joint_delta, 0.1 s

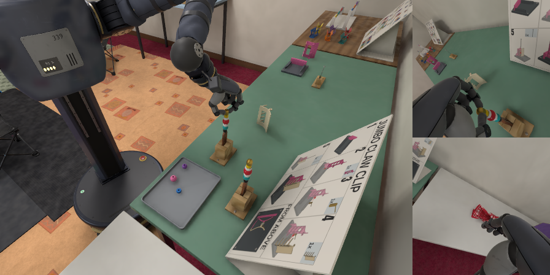R joints 114 67 -76 114 -94 94 -133, 477 -294 384, 0 0 -100, 100 0 0, 96, tips 15 -12 123, 21 106 124, 4 106 125, -13 107 122, -28 104 102. L joints 120 40 -129 101 81 -93 132, 545 311 181, 0 0 -100, -23 -97 0, 2, tips 18 -34 106, 19 -58 108, 7 -45 64, -10 -42 57, -22 -41 52. Torso joints 635. Base. Camera 903 -51 584, -56 44 -70, 63 77 -1

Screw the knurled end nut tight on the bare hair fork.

R501499501500500501500500 L498602535593365589284498t500495498i501506497m500500499r499500500l500500500 B500500500
